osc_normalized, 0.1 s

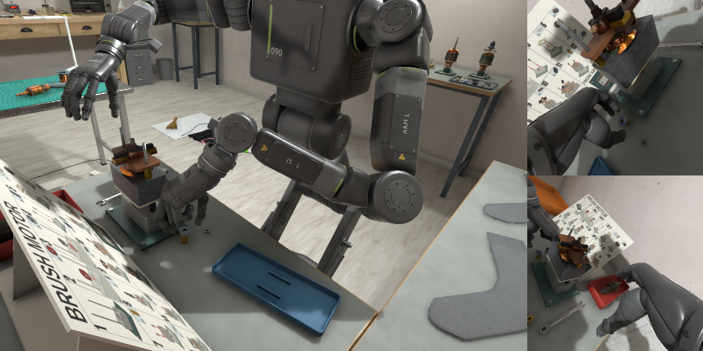R 435 -246 1021, 26 17 -95, 79 54 31, 96, tips 15 -12 123, 21 106 124, 4 106 125, -13 107 122, -29 105 102. L 418 47 874, 0 1 -100, -90 43 1, 35, tips 15 -22 125, 24 -72 126, 6 -72 125, -10 -40 66, -21 -39 60. Base. Camera 694 490 1303, -64 -56 -52, -69 72 6

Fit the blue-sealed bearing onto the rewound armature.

[0.000, 0.000, 0.000, 0.000, 0.000, 0.000, -0.99, 0.000, 0.000, 0.000, 0.000, 0.000, 0.000, 0.000, 0.000, 0.000, 0.000, 0.000, 0.000, 0.000, 0.000, 0.000, -0.002, -0.001, -0.035, 0.000, 0.000, 0.000, 0.27, 0.000, 0.000, 0.000, 0.000, 0.000, 0.000, 0.000, 0.000, 0.000, 0.000, 0.000, 0.000, 0.000, 0.000, 0.000, 0.000, 0.000, 0.000]
